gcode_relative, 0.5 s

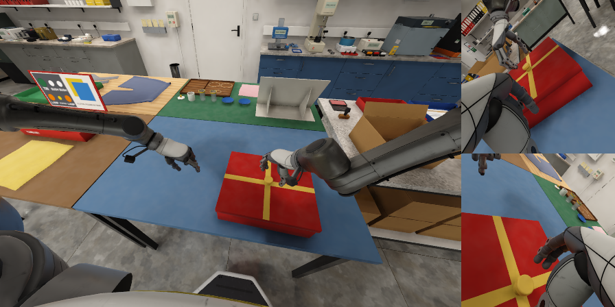R 495 -91 157, 4 -1 -100, 77 63 3, 69, tips 12 9 134, 26 93 135, 7 94 135, -11 44 71. L 483 237 145, 10 -15 -98, -2 99 -15, 44, tips 12 -9 134, 17 -92 135, 7 -47 80, -11 -44 71. Base. Head 9 46. Camera 135 13 627, 69 10 -72, 15 -99 0

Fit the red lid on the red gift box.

T1 G91 G1 X-22.7 Y-39.8 Z53.0 A0.0 B0.0 C0.0 S69.3
T2 G91 G1 X-0.3 Y-0.3 Z0.2 A0.0 B0.0 C0.0 S43.9
